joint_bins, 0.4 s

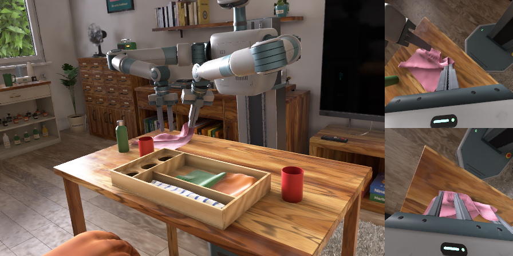R joints 94 50 -107 140 -100 79 -110, 401 -241 39, 0 4 -100, -36 93 4, 34. L joints 91 21 -101 129 81 -56 -19, 386 -98 75, -10 -39 -92, -79 59 -17, 2. Torso joints 606. Base. Camera 1425 802 460, -73 -63 -28, -64 77 -6

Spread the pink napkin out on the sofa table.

129 119 125 127 128 130 137 68 127 130 131 129 128 127 150 0 125 128 128 128
